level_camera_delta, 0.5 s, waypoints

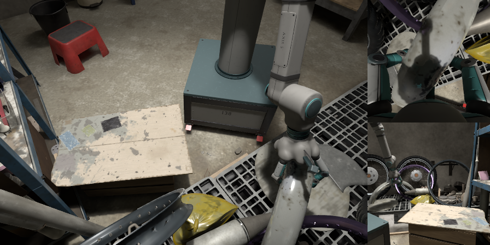R 339 720 340, 15 94 -30, -87 27 41, 59, tips 0 -56 178, 23 25 173, -19 19 172. Camera 925, -2 78 63, 100 2 0

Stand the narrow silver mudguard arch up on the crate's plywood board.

R501456500500500500485t500524494i494484496m503490498
